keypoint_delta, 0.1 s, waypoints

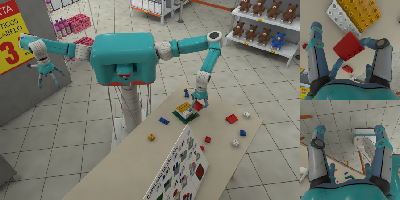R -585 811 1006, 0 100 0, 69 0 72, 126, tips 0 -73 123, 72 0 123, 0 72 123, -72 0 123. L 275 1024 999, 1 100 0, -64 1 77, 57, tips 0 37 120, 79 0 121, 0 -34 115, -77 0 121. Base. Camera 1137, -2 70 71, 100 3 0

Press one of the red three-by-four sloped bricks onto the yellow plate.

R500501500500499499498501501i500500500m500500500 L423501523511500489488500508t500490497i500500500m500514495r500500500 B500500500
